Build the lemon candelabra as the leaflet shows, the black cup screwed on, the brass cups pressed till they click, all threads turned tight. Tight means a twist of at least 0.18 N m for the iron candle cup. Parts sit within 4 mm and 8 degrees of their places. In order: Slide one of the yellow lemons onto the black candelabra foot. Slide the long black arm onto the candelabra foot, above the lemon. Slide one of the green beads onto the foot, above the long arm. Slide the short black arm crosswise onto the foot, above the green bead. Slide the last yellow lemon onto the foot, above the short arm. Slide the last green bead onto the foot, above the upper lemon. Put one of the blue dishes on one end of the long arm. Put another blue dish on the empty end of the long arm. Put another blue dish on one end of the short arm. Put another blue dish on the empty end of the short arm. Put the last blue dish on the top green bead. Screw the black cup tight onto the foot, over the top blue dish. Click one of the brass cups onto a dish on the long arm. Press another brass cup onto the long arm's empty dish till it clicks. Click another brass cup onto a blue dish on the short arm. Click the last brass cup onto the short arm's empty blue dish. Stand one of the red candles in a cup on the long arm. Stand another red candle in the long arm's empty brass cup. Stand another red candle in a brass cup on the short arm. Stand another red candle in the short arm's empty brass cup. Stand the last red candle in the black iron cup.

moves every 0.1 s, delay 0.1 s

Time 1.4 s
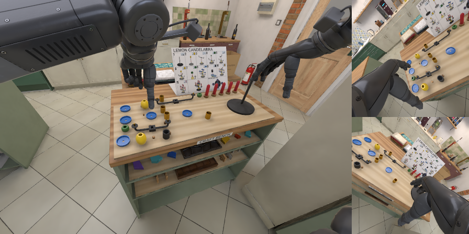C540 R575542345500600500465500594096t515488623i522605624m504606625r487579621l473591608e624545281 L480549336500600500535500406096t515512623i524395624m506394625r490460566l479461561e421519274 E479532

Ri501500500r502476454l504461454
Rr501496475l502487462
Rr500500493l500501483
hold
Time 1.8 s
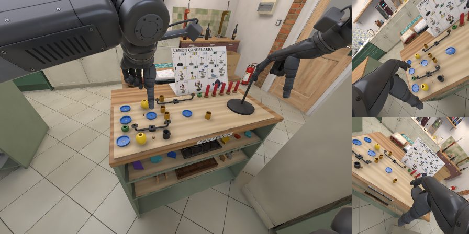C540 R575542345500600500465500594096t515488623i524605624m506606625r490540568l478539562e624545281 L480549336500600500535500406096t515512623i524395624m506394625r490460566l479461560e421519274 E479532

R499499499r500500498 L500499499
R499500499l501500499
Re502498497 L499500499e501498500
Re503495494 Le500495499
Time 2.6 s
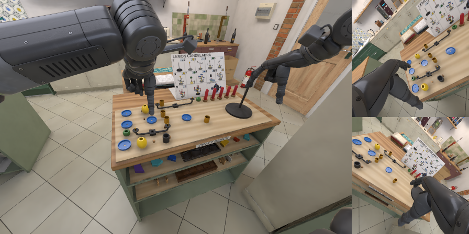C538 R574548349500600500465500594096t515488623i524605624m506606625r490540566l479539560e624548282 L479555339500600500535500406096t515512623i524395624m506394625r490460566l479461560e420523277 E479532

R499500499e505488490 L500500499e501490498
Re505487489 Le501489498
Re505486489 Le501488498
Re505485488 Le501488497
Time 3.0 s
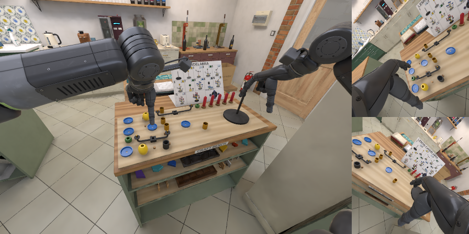C536 R572558354500600500465500594096t515488623i524605624m506606625r490540566l479539560e624552282 L477565344500600500535500406096t515512623i524395624m506394625r490460566l479461560e418527280 E479532

Re505484489 Le501488498
Re505483489 Le501487498
Re505483489 Le501487498
Re505483490 Le501488499
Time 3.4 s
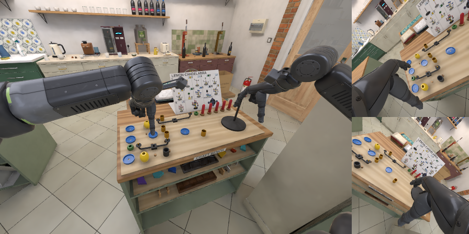C534 R570568358500600500465500594096t515488623i524605624m506606625r490540566l479539560e624555282 L476575348500600500535500406096t515512623i524395624m506394625r490460566l479461560e416532283 E479532

Re504483490 Le501488499
Re504483491 L499499499e501488499
Re504483491 Le501488499
Re503483492 Le502488500
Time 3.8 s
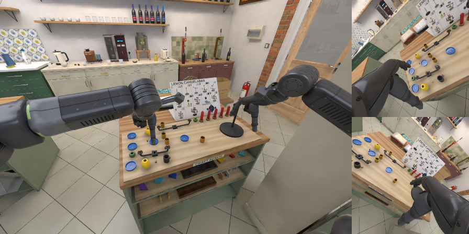C533 R569578361500600500465500594096t515488623i524605624m506606625r490540566l479539560e625557282 L474585351500600500535500406096t515512623i524395624m506394625r490460566l479461560e415537286 E479532

R499498498e503483492 Le502488500
Re503482493 Le502488500
Re503482493 L500498499e502488500
R500498499e502482494 Le502489501
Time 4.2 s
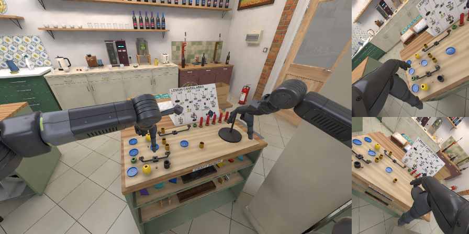C532 R568587363500600500465500594096t515488623i524605624m506606625r490540566l479539560e625559282 L474594353500600500535500406096t515512623i524395624m506394625r490460566l479461560e414542287 E479532

Re502483495 Le502490501
Re501486496 Le501492501
Re501490497 L499499498e501494501
R499498499 Le500495500
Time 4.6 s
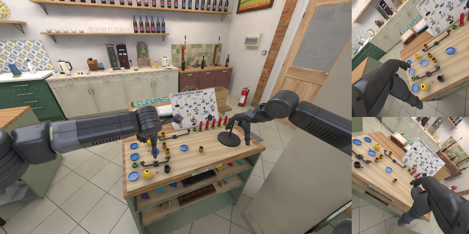C532 R568594364500600500465500594096t515488623i524605624m506606625r490540566l479539560e625561281 L473601354500600500535500406096t515512623i524395624m506394625r490460566l479461560e414546288 E479532

hold
Re501497499 L499498499e502497501
hold
hold
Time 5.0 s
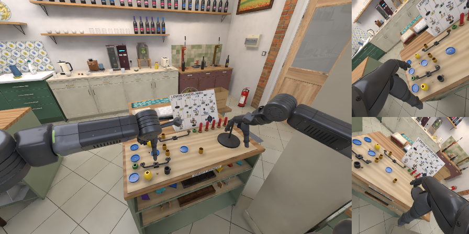C532 R568596364500600500465500594096t515488623i524605624m506606625r490540566l479539560e625561281 L473603354500600500535500406096t515512623i524395624m506394625r490460566l479461560e414546289 E479532

hold
hold
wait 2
R499499498500500499500
R499500498501499497500
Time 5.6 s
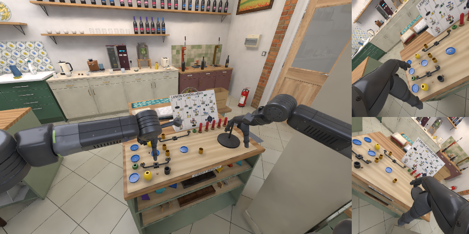C532 R568596364500600500465500594096t515488623i524605624m506606625r490540566l479539560e625561281 L473603354500600500535500406096t515512623i524395624m506394625r490460566l479461560e414546289 E479532

R498502497501498495500
R497503496501496494500
R496504495501495493500
R496506495501494491500
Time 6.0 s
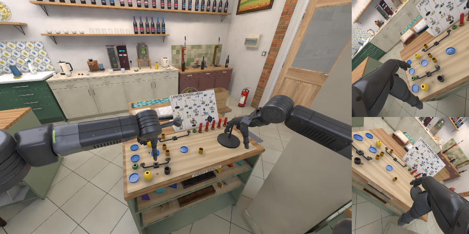C532 R568598363508600501461502592096t515488623i524605624m506606625r490540566l479539560e625560282 L473603354500600500535500406096t515512623i524395624m506394625r490460566l479461560e414546288 E479532

R495508494502493489500
R493509493502492488500
R491509492502491487500
R490510492502491487500
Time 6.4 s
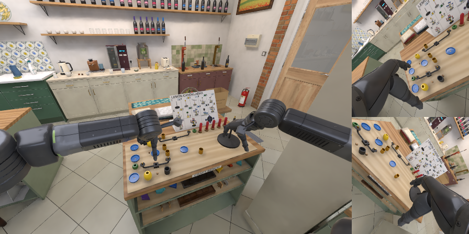C532 R566602361523597505452507587096t515488623i524605624m506606625r490540566l479539560e624559284 L473603354500600500535500406096t515512623i524395624m506394625r490460566l479461560e414546289 E479532

R488511492503489487500
R487511491503489488500
R486512490503488488500e496498508
R485513489503488489500e496499510
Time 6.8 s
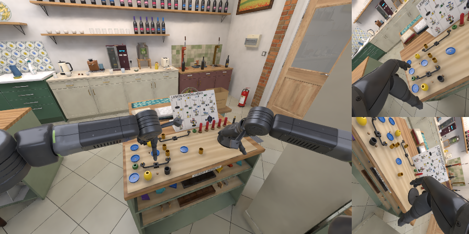C532 R562606358538591513441513580096t515488623i524605624m506606625r490540566l479539560e622556288 L473603354500600500535500406096t515512623i524395624m506394625r490460566l479461560e414546288 E479532

R484513488503488490500
R484512488503488491500
R484511487503488492500
R484510487503489493500
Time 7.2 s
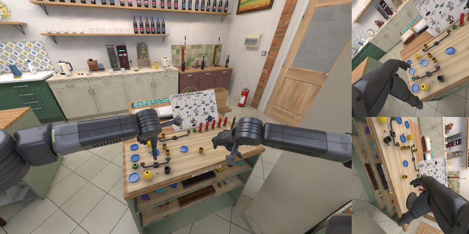C532 R556611354547585524431519569096t515488623i524605624m506606625r490540566l479539560e620555292 L473602354500600500535500406096t515512623i524395624m506394625r490460566l479461560e414546288 E479532

R485509487503490494500
R486509488503491495500
R488508488502492496500
R489506489502493497500
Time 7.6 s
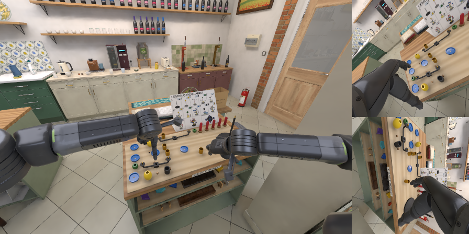C532 R551615350549580533424522561096t515488623i524605624m506606625r490540566l479539560e618555295 L473602354500600500535500406096t515512623i524395624m506394625r490460566l479461560e414546288 E479532

R491504490502494498500
R493503491502495499500
R494503492501496499500
R496502495
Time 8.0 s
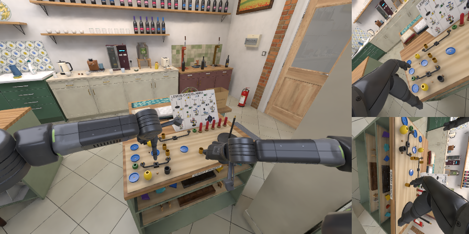C532 R548617347549579538420522556096t515488623i524605624m506606625r490540566l479539560e618555296 L473602354500600500535500406096t515512623i524395624m506394625r490460566l479461560e415546289 E479532

R497500497
R498499498501499500500
hold
R500499498500500500500
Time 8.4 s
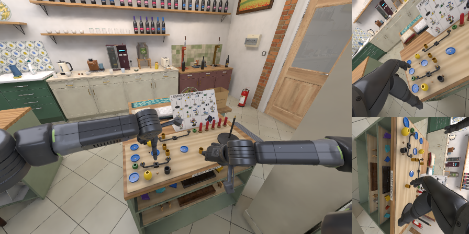C532 R547617347548578539419522555096t515488623i524605624m506606625r490540566l479539560e617555297 L474602354500600500535500406096t515512623i524395624m506394625r490460566l479461560e415546288 E479532

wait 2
R499498499
hold
R498499500501499499500
R497499501501499498500
R495500502501498498500
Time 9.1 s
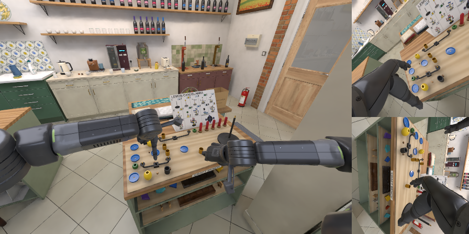C532 R547617347549578539419522555096t515488623i524605624m506606625r490540566l479539560e617555297 L473602354500600500535500406096t515512623i524395624m506394625r490460566l479461560e414546288 E479532

R494500502501498497500e495503507 Le500500500
R493501503501497497500e495506508
R491501503502497497500e493505510
R489501504502496497500e491504512
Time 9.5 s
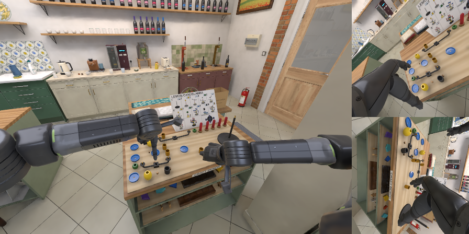C532 R546618348550576542419525553096t515488623i524605624m506606625r490540566l479539560e615555300 L473602354500600500535500406096t515512623i524395624m506394625r490460566l479461560e415546288 E479532

R486503503502496496500e489506514 Le502500501
R485504503502496496500e488509514
R482505502502495497500e487511514
R479506502502495498500e485514515
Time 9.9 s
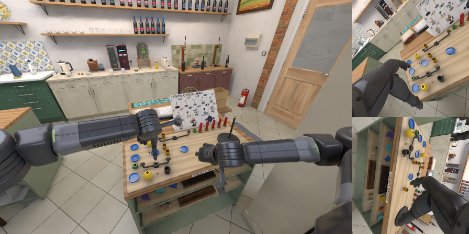C532 R541619351552572546417528549096t515488623i524605624m506606625r490540566l479539560e611558306 L474602354500600500535500406096t515512623i524395624m506394625r490460566l479461560e415546288 E479532

R476508500501495499500e484517515
R475510499501495499500e483522514
R473511497501496500500e482526513
R472513495500497501500e482531511
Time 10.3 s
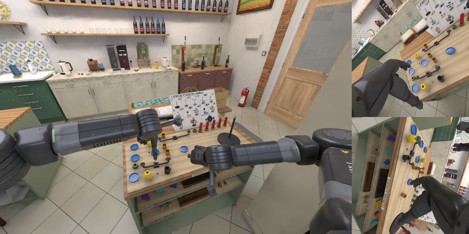C532 R531623352550570551415529543096t515488623i524605624m506606625r490540566l479539560e602567313 L474602354500600500535500406096t515512623i524395624m506394625r490460566l479461560e415546288 E479532

R472514493499497502500e483534507
R472516491498498503500e482537504
R473517489497500504500e482540500
R475518488497501504500e482543496
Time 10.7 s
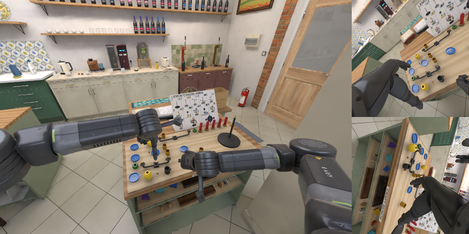C532 R520629349546573551412527540096t515488623i524605624m506606625r490540566l479539560e595582316 L474602354500600500535500406096t515512623i524395624m506394625r490460566l479461560e415546288 E479532

R478520487496503505500e483545491
R481522485495505505500e484547485
R486523484493507505500e485547480
R491524483492508504500e486546474
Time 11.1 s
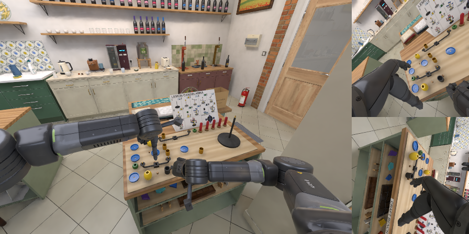C532 R511638344543579544413524543096t515488623i524605624m506606625r490540566l479539560e588600310 L474602354500600500535500406096t515512623i524395624m506394625r490460566l479461560e415546288 E479532

R496527482491510504500e488546469
R502529480491512503500e489544463
R507531479490514502500e490541459
R513533477488515500500e491537455
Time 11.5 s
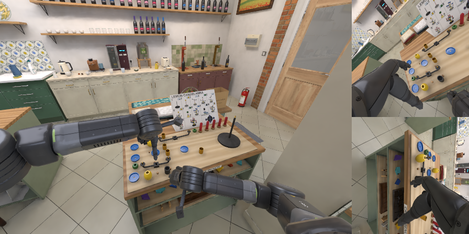C532 R510650337544586527419526552096t515488623i524605624m506606625r490540566l479539560e584618296 L474602354500600500535500406096t515512623i524395624m506394625r490460566l479461560e415546288 E479532

R518534474487515499500e492533452
R524536471487516498500e494529448
R528536468487517497500e495524447
R532536465486517495500e495519446
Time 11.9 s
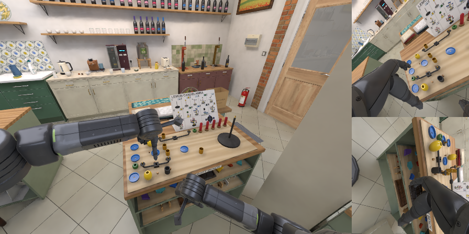C532 R518664326548588501431537563096t515488623i524605624m506606625r490540566l479539560e581629276 L474602354500600500535500406096t515512623i524395624m506394625r490460566l479461560e415546289 E479532

R534534461485517494500e495515446
R537532458485517493500e496510447
R538530455485516493500e497506448
R538526455486515492500e498503451
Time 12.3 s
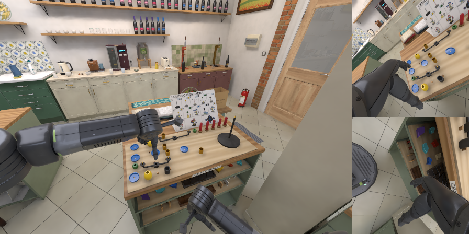C532 R533678309551581471450555567096t515488623i524605624m506606625r490540566l479539560e579634255 L474602354500600500535500406096t515512623i524395624m506394625r490460566l479461560e415546289 E479532

R537523453487514492500e498500454
R536520453487513492500e498497457
R533516455488512492500e498495461
R531512457488511492500e497494466
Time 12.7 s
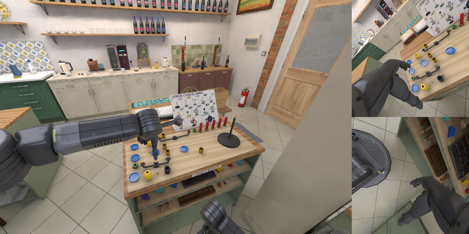C532 R547687290550569447469571563096t515488623i524605624m506606625r490540566l479539560e578633238 L474602354500600500535500406096t515512623i524395624m506394625r490460566l479461560e415546289 E479532

R528509460489509493500e498494470
R524506464491508493500e498493474
R520504469492507494500e498494478
R516502474494506495500e499494482
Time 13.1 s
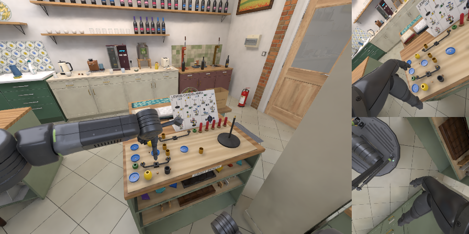C532 R558690274548555432484582556096t515488623i524605624m506606625r490540566l479539560e577630227 L474602354500600500535500406096t515512623i524395624m506394625r490460566l479461560e415546289 E479532

R513501480495504496500e499496486
R508500487497502497500
R504500492498501499500
hold
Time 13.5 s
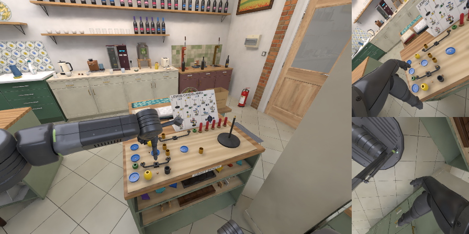C532 R563690267547549427491585551096t515488623i524605624m506606625r490540566l479539560e577629223 L474602354500600500535500406096t515512623i524395624m506394625r490460566l479461560e415546289 E479532

hold
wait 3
R499498500
hold
hold
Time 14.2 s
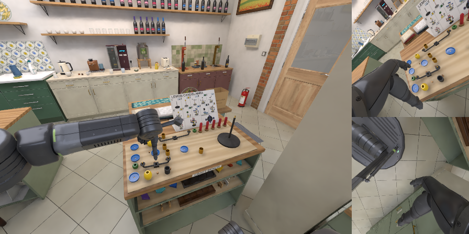C532 R563690266546549426491586551096t515488623i524605624m506606625r490540566l479539560e577629223 L474602354500600500535500406096t515512623i524395624m506394625r490460566l479461560e415546289 E479532

R499499500
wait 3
L497502497
L493506491499502499500e488514497
L487510485497503497500e479526494
L480513479497504496500e470536488
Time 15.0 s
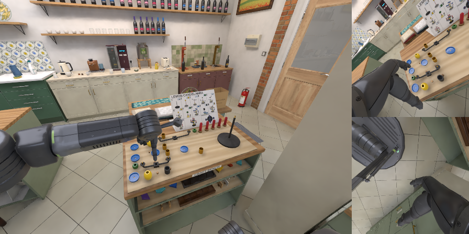C532 R563690266546549426491586551096t515488623i524605624m506606625r490540566l479539560e577629223 L472604352501600499534499406096t515512623i524395624m506394625r490460566l479461560e410551288 E479532

L473515475498504496500e465544482
L466516471499503497500e462550475
L460515469e462552468
L455512467501499500500e465549463
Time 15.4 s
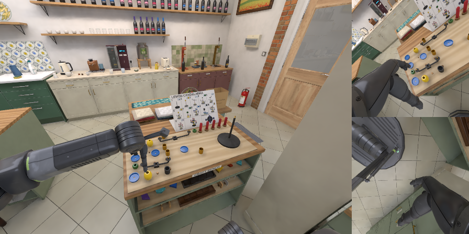C532 R563690266546549426491586551096t515488623i524605624m506606625r490540566l479539560e578629223 L462610342505600496530495405096t515512623i524395624m506394625r490460566l479461560e396569279 E479532

L452510467501498501500e467545458
L454509469502497503500e473538459
L459507472502496504500e479529462
L468505477501497504500e485520470
